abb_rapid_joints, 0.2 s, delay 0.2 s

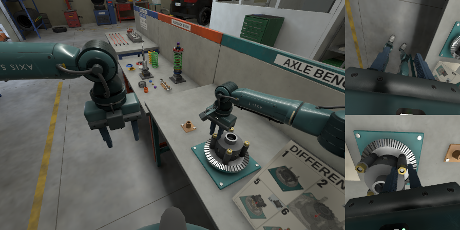R joints 77 29 -88 69 -99 82 90, 562 -183 139, 0 0 -100, 76 65 0, 24. L joints 111 40 -103 117 -75 84 -85, 386 133 310, 0 0 -100, 36 -93 0, 58. Torso joints 501. Base. Camera 114 0 619, 77 0 -64, 0 -100 0
T_ROB_R: MoveAbsJ [76.8,28.8,-87.9,68.8,-99.2,81.9,90.1], vmax, fine, tool0;
T_ROB_R: g_MoveTo 24.2;
T_ROB_L: MoveAbsJ [111.4,40.1,-102.7,116.5,-74.8,84.3,-85.3], vmax, fine, tool0;
T_ROB_L: g_MoveTo 58.4;
Set_torso [501.0];
Set_base [0.0,0.0,0.0];

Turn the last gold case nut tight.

T_ROB_R: MoveAbsJ [77.7,29.1,-89.5,69.3,-98.1,80.7,37.1], vmax, fine, tool0;
